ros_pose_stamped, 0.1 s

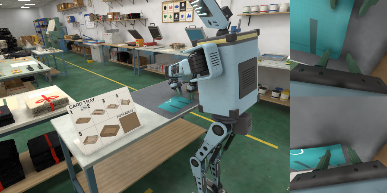R 443 -123 824, -44 -1 -90, 9 -100 -3, 53. L 321 -140 824, 2 6 -100, 8 -99 -6, 51. Base. Camera -525 1073 1474, 71 -58 -40, -64 -76 -5
right_pose: {position: {x: 0.4426, y: -0.1233, z: 0.8245}, orientation: {x: -0.974, y: -0.046, z: 0.224, w: 0.007}}
right_gripper: {position: 0.0527}
left_pose: {position: {x: 0.3214, y: -0.1397, z: 0.8239}, orientation: {x: -0.999, y: -0.042, z: -0.013, w: 0.031}}
left_gripper: {position: 0.0506}
base: {forward: 0.0000, left: 0.0000, turn_left: 0.000}

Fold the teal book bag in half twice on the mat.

right_pose: {position: {x: 0.4426, y: -0.1233, z: 0.8145}, orientation: {x: -0.974, y: -0.046, z: 0.222, w: 0.007}}
left_pose: {position: {x: 0.3208, y: -0.1389, z: 0.8129}, orientation: {x: -0.999, y: -0.042, z: -0.014, w: 0.031}}
base: {forward: 0.0000, left: 0.0002, turn_left: 0.000}
